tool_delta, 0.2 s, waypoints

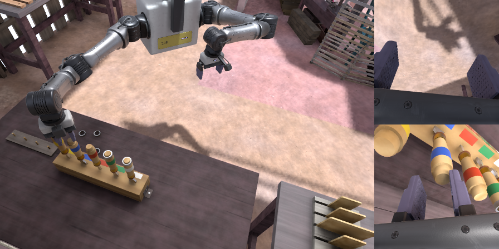R -385 712 475, 4 100 -5, 90 -1 43, 34. L 146 706 862, 0 100 0, -89 0 -45, 94. Base. Camera 983, 5 79 61, 100 -6 0

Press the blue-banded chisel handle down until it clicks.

R500508503500507500500 L500500500500500500500 B500500500
